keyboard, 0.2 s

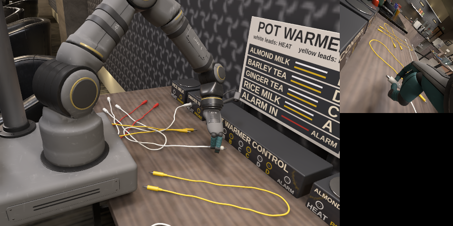R 153 429 638, 10 100 -1, -10 0 -99, 1, tips 15 29 90, 15 47 92, 6 38 52. Base. Camera 1301, 2 45 90, 100 -5 0

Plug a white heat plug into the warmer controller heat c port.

> d3 f2 w13 q14 x1
